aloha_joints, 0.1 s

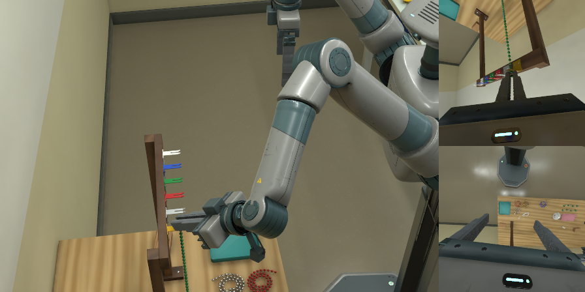R joints 141 9 -94 83 140 -100 77, 441 39 1541, 0 0 -100, 0 100 0, 128. L joints 136 -3 127 100 96 81 58, 696 398 1377, 68 -46 -57, 56 83 0, 7. Torso joints 869. Camera 589 1263 2376, 1 -74 -67, -100 1 -3
[2.380, -0.045, 2.219, 1.753, 1.676, 1.416, 1.009, 0.06, 2.467, 0.160, -1.639, 1.448, 2.444, -1.746, 1.337, 1.00, 0.869]

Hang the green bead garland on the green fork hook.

[2.397, -0.052, 2.211, 1.791, 1.669, 1.426, 0.987, 0.06, 2.468, 0.160, -1.639, 1.448, 2.444, -1.746, 1.338, 1.00, 0.869]
